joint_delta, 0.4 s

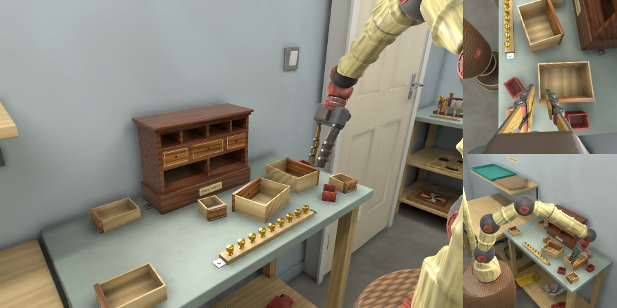R joints 22 18 32 73 18 70 -134, 601 -140 97, -9 34 -94, 97 25 0, 22. Torso joints 93. Base. Camera -142 471 462, 86 -36 -35, -39 -92 0

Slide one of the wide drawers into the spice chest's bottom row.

R497510518508505465491500
